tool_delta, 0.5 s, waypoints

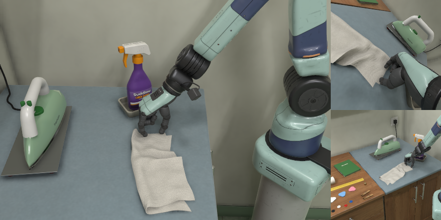R -35 620 773, -2 100 -1, -97 -2 -26, 19, tips 15 24 124, 16 73 125, 7 43 74, -10 40 66, -21 39 60. Camera 635, 0 57 82, 100 0 0

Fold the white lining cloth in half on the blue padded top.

R501499502500500500507t501499500i504514501m500500500r500500501l500500500
